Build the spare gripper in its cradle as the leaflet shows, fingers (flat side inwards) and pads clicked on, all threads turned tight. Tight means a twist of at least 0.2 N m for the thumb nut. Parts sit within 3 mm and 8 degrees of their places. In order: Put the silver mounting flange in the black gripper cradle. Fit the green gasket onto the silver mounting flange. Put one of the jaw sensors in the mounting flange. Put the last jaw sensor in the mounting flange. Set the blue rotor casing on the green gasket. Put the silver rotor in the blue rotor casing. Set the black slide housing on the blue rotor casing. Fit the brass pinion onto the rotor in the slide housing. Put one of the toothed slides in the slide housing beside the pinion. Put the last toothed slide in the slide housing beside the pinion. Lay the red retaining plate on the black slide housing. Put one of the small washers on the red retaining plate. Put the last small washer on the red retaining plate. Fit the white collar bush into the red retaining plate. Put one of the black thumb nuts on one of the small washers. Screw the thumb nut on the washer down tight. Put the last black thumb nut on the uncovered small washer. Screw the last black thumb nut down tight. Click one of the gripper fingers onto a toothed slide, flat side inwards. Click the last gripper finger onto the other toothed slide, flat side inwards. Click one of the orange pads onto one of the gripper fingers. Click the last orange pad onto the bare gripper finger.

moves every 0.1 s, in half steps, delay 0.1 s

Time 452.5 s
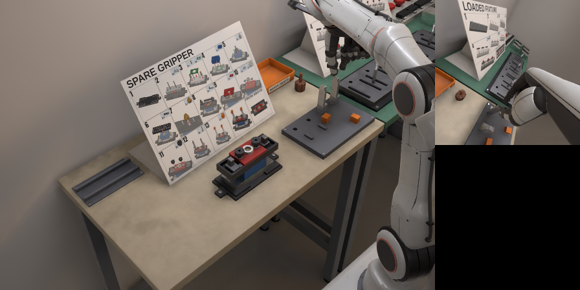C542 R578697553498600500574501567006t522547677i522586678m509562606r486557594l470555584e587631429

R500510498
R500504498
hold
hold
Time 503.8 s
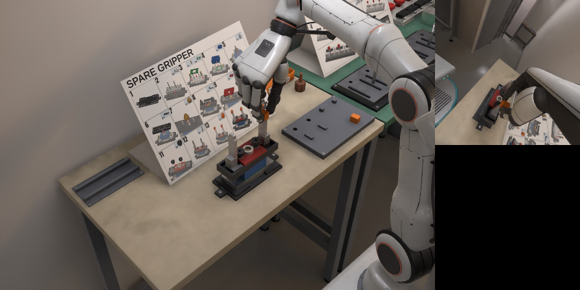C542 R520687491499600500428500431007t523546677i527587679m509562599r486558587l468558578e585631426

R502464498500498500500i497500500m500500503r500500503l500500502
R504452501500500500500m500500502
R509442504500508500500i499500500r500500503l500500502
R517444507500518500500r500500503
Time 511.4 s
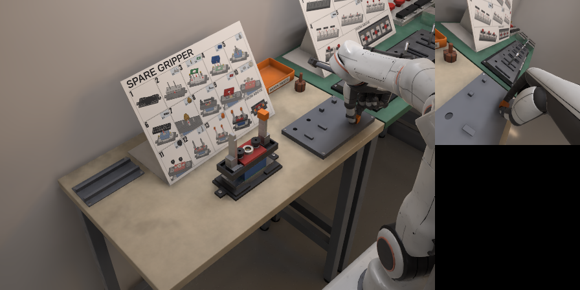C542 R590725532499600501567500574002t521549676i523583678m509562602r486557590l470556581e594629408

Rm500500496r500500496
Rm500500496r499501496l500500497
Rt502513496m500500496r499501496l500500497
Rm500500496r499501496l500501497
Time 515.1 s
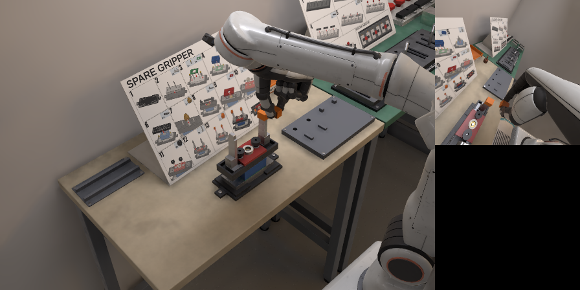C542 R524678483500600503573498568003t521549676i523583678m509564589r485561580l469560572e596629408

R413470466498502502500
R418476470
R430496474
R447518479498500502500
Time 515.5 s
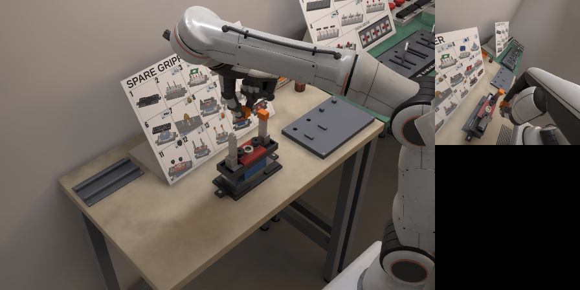C542 R508673477500600502574498567003t521549676i523583678m509564589r485561580l469560572e581630414

R468532487
R487538495
R500530500
R504518501
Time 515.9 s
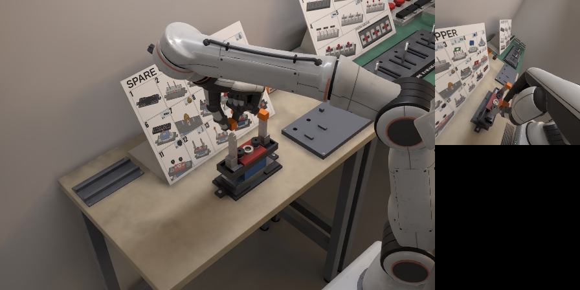C542 R499680474500600502574499567003t521549676i523583678m509564589r485561580l469560572e575631415

hold
R502502500
hold
hold
hold
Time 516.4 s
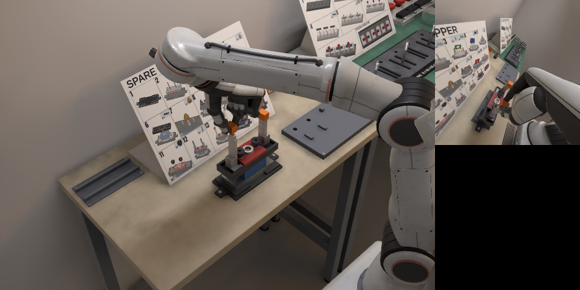C542 R499682474500600501574499567003t521549676i523583678m509564589r485561580l469560572e575631415

R504500501
R506502499
R506504499498502502500
R506504499
R504504499
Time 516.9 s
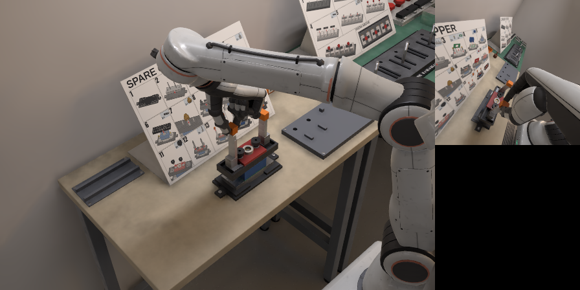C542 R500682473499600501575500566003t521549676i523583678m509564589r485561580l469560572e576631415

R502504498
R502504500
R502504500
R502504500
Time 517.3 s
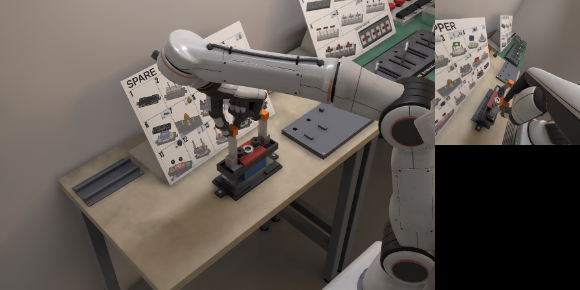C542 R500684473499600500575500567003t521549676i523583678m509564589r485561580l469560572e576631415

R502504500
R502506500
R502506500
R502506500
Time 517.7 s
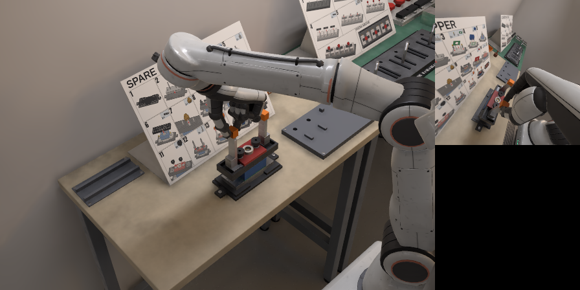C542 R500685473499600500575500566003t521549676i523583678m509564589r485561580l469560572e576631415

R502508500
R502506500
R502504500
hold
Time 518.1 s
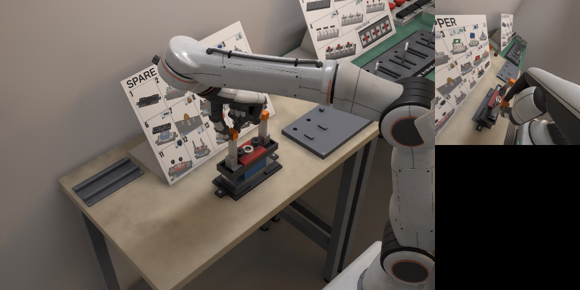C542 R500687473499600500575500566003t521549676i523583678m509564589r485561580l469560572e576631415

R502502498
hold
R502502500
hold
hold
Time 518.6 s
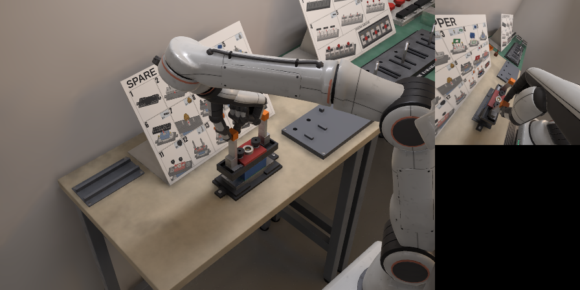C542 R500687473499600501575500567003t521549676i523583678m509564589r485561580l469560572e576630414

R502504500t503521494i503478492m500500501
R502506500t504529489i505470487
R502510500
R502512500t505530489i506469487
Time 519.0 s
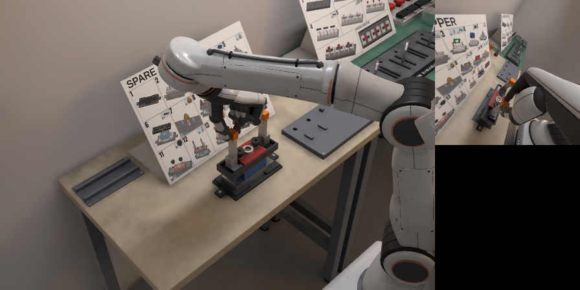C542 R500687473499600501575500567002t521550676i522582678m509564589r485561580l469560572e576630414

R502514500
R502518500m500500499
R502520500
R502500500500500500500t504531488i506470487
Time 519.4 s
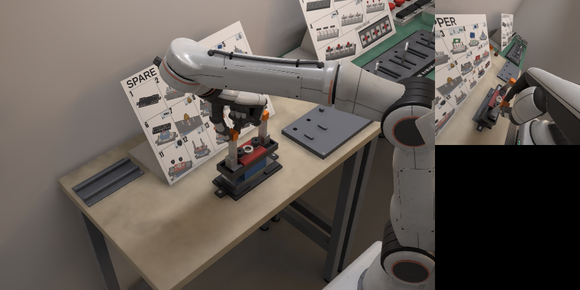C542 R500687473498600501575500567002t521550676i522582678m509564589r485561580l469560572e577630414

hold
hold
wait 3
R502498500498498498500
R502494500
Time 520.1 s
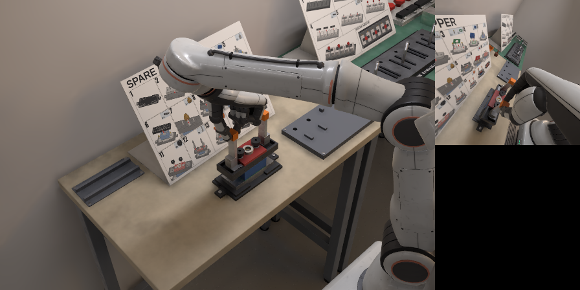C542 R500687473499600501575500567002t521550676i522582678m509564589r485561580l469560572e577630414

hold
hold
R502496500500500500500
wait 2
Rt502516495i503484495
Rt499500500i499500500
Rt500499500i500501500
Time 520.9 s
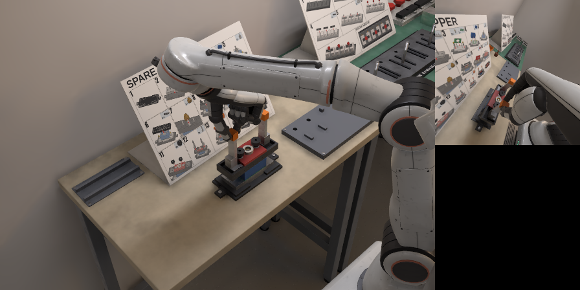C542 R500687473500600500574500567002t521549676i523583678m509564589r485561580l469560572e576631415

Rt500498500i499501500
Rt500499499i500501499
Rt500498499i499502499
hold
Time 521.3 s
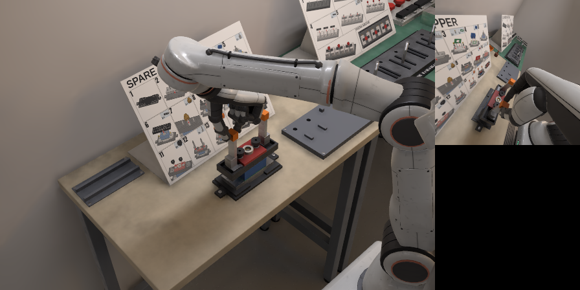C542 R500687473500600500574500567006t520546676i522585678m509564589r485561580l469560572e576631414

Ri500502500
Rt501500501m500498506r500500504l501498504
Rm500499506r500499506l500498504
R502496498m500499511r501495507l501497508
R502492498r500498508l500499505
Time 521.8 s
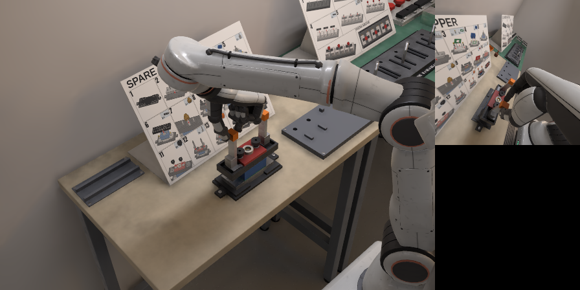C542 R500687473500600500574500567008t521545676i522587678m509562592r486560582l469558574e576631415

R502480500i499500500m500500504r500501505l500500504
R502466500m499500503r500501505l501500502
R511450498m499500503r500500503l501500502
R522438492l501500502
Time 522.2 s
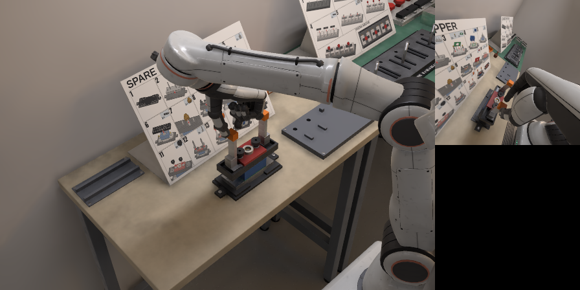C542 R500682473500600501574500567008t521545677i522588678m509562600r486559591l469557581e576631415

R543442480m500500503r500499502l500500502
R570460467m500500503r500499501
R581476463i501500500l501499501
R576484466498500498500m499500501l501499501
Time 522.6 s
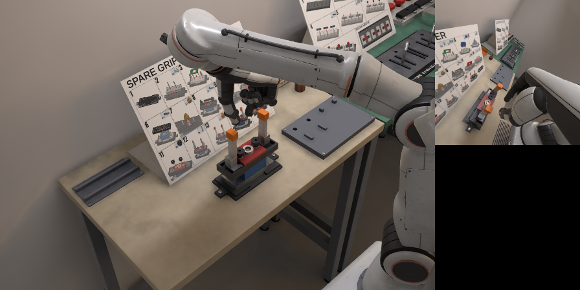C542 R509671469499600501574500567008t521545677i522588678m509562604r486557594l469556583e584629412

R563488472
R549492477
R534494484
R518498493
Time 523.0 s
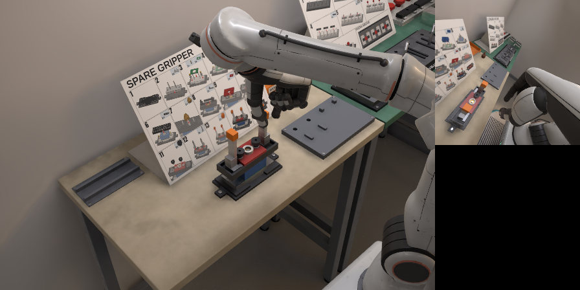C542 R522668462499600501574500567008t521545677i523587678m508562605r486557594l470556584e597629407

hold
hold
hold
hold
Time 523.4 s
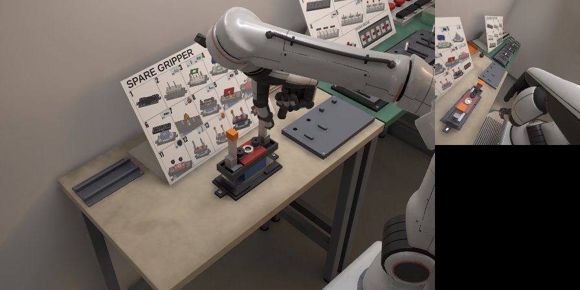C542 R524668461500600500574500567008t521545677i523587678m508562605r486557594l470556584e599629407

hold
Rm499500500
hold
hold
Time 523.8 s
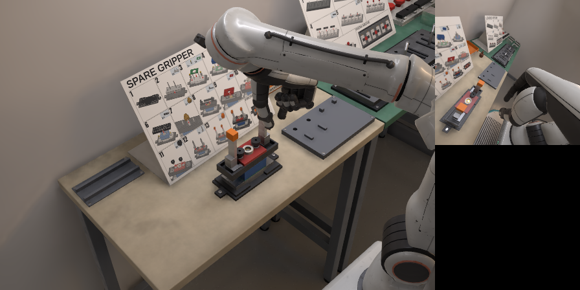C542 R524668461500600500574500567008t521545677i523587678m508562605r486557594l470556584e599629407

Ri501500500m499500500
hold
hold
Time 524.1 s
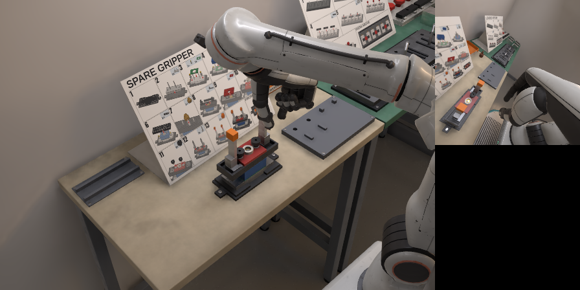C542 R524668461500600500574500567008t521545677i523587678m507562605r486557594l470556584e599629407

Ri501501501
Rm499500500
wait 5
Rm499500500
hold
hold
Ri501500500m499500500
hold
Rm499500500
Rm499500500
hold
Ri501501500m499500500
Rm499500500
Rm498500500
hold
Ri501501500
Rm498499500
Ri501501500
done
